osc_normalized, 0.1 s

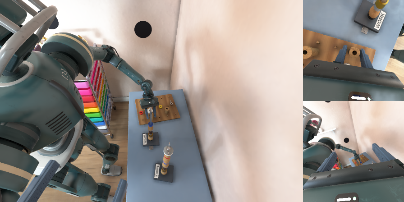R 318 -230 1358, 13 99 -7, 99 -13 0, 110. L 366 295 763, 18 -46 -87, -93 -37 0, 39. Camera 427 -281 1626, -7 63 -77, 99 11 0

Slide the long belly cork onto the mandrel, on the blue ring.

[0.000, 0.000, 0.000, 0.000, 0.000, 0.000, -1.00, 0.000, 0.000, 0.004, 0.000, 0.000, 0.000, 1.00]
